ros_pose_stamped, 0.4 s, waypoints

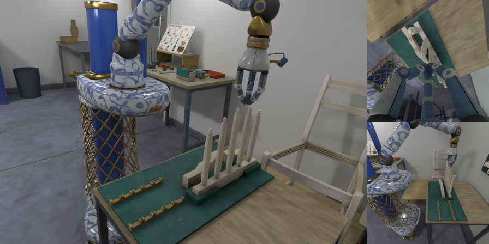R 612 100 290, 0 -1 -100, 49 -87 0, 0, tips 0 -8 147, 6 2 148, -6 3 148. Base. Camera 991 -510 493, -67 63 -39, 66 75 7
pose: {position: {x: 0.6121, y: 0.0995, z: 0.2896}, orientation: {x: 0.967, y: 0.256, z: -0.002, w: 0.003}}
gripper: {position: 0.0000}
thumb: {thumb_x: 0.0000, thumb_y: -0.0079, thumb_z: 0.1470}
index: {index_x: 0.0056, index_y: 0.0022, index_z: 0.1478}
middle: {middle_x: -0.0058, middle_y: 0.0030, middle_z: 0.1476}
base: {forward: 0.0000, left: 0.0000, turn_left: 0.000}

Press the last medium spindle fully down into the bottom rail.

pose: {position: {x: 0.6132, y: 0.1233, z: 0.2662}, orientation: {x: 0.967, y: 0.256, z: -0.002, w: 0.003}}
thumb: {thumb_x: 0.0000, thumb_y: 0.0038, thumb_z: 0.1408}
index: {index_x: -0.0098, index_y: -0.0058, index_z: 0.1377}
middle: {middle_x: 0.0097, middle_y: -0.0055, middle_z: 0.1375}
base: {forward: 0.0001, left: -0.0001, turn_left: 0.000}
